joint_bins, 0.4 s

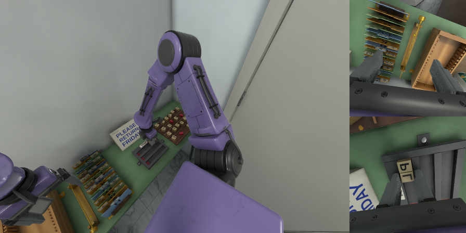R joints 143 21 -2 120 -30 -29 -56, 419 -313 26, 0 0 -100, -99 13 0, 30. L joints 152 12 41 110 -13 -69 71, 420 59 212, 0 0 -100, 0 100 0, 94. Torso joints 705. Base. Head -58 46. Camera 93 -68 632, 37 -59 -72, -85 -53 0

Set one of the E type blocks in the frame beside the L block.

164 145 100 152 113 122 104 81 128 128 128 128 128 128 128 255 128 128 128 128 128 128
